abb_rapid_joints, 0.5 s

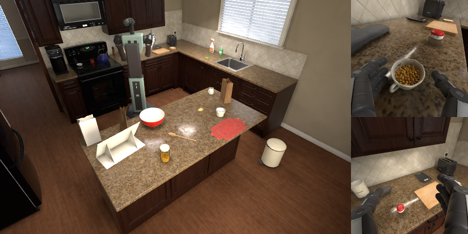R joints 29 -10 19 116 -43 -64 106, 718 -220 1345, 96 17 -22, 18 -98 1, 113, tips 0 -66 145, 23 65 147, 0 65 147, -23 65 147. L joints 16 -5 7 67 -27 -18 81, 738 105 951, 83 -40 -38, -43 -90 2, 92, tips 0 56 145, 23 -54 147, 0 -54 147, -23 -54 147. Torso joints 925. Base. Camera -3133 -499 2303, 81 -4 -59, -4 -100 0
T_ROB_R: MoveAbsJ [28.6,-9.7,19.1,115.6,-42.8,-63.9,106.5], vmax, fine, tool0;
T_ROB_R: g_MoveTo 112.5;
T_ROB_R: Set_thumb [0.0,-65.6,145.0];
T_ROB_R: Set_index [23.0,64.6,146.7];
T_ROB_R: Set_middle [0.0,64.6,146.7];
T_ROB_R: Set_ring [-23.0,64.6,146.7];
T_ROB_L: MoveAbsJ [15.9,-4.7,6.8,66.9,-26.9,-18.5,80.9], vmax, fine, tool0;
T_ROB_L: g_MoveTo 91.9;
T_ROB_L: Set_thumb [0.0,55.7,144.9];
T_ROB_L: Set_index [23.0,-53.9,146.7];
T_ROB_L: Set_middle [0.0,-53.9,146.7];
T_ROB_L: Set_ring [-23.0,-53.9,146.7];
Set_torso [924.7];
Set_base [0.0,0.0,0.0];

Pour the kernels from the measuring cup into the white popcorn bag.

T_ROB_R: MoveAbsJ [28.6,-9.7,19.2,115.6,-42.9,-63.9,106.5], vmax, fine, tool0;
T_ROB_R: g_MoveTo 113.1;
T_ROB_R: Set_thumb [0.0,-66.6,144.9];
T_ROB_R: Set_index [23.0,64.5,146.3];
T_ROB_R: Set_middle [0.0,64.5,146.3];
T_ROB_R: Set_ring [-23.0,64.5,146.3];
T_ROB_L: g_MoveTo 61.3;
T_ROB_L: Set_thumb [0.0,42.2,144.9];
T_ROB_L: Set_index [23.0,-35.3,146.7];
T_ROB_L: Set_middle [0.0,-35.3,146.7];
T_ROB_L: Set_ring [-23.0,-35.3,146.7];
